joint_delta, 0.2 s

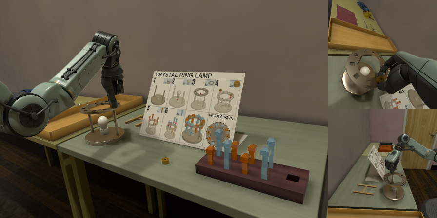R joints -21 39 82 22 -90 -33, 681 336 160, 0 0 -100, 50 87 0, 5, tips 11 38 149, 29 72 149, 9 54 84, -13 50 75. Torso joints 630. Base. Camera 297 -530 397, 56 77 -29, 79 -61 -9

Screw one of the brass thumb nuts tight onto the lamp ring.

R500500501499500501495t511509497i494493497m500500499r500500500 B500500500
